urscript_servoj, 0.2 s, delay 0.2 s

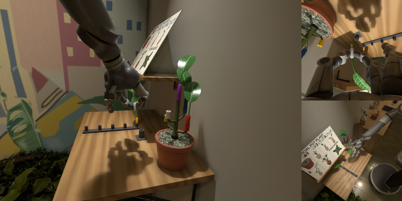R joints 19 64 61 111 -105 29 -68, 580 377 202, 28 49 -82, -93 34 -11, 5, tips 0 -15 175, 30 95 176, 0 14 177, -30 95 176. Torso joints 860. Camera 639 -162 368, 0 96 -26, 100 1 5
servoj([0.3234, 1.1102, 1.0681, 1.9388, -1.8408, 0.5064, -1.1892])
rq_move(246)
set_thumb([0.000, -0.015, 0.175])
set_index([0.030, 0.095, 0.176])
set_middle([0.000, 0.014, 0.177])
set_ring([-0.030, 0.095, 0.176])
set_torso([0.860])

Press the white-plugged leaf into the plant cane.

servoj([0.5272, 1.2498, 1.2500, 1.7857, -1.3672, 0.6592, -1.9219])
rq_move(255)
set_thumb([0.000, 0.016, 0.157])
set_middle([0.000, -0.034, 0.145])
set_ring([-0.030, 0.094, 0.176])
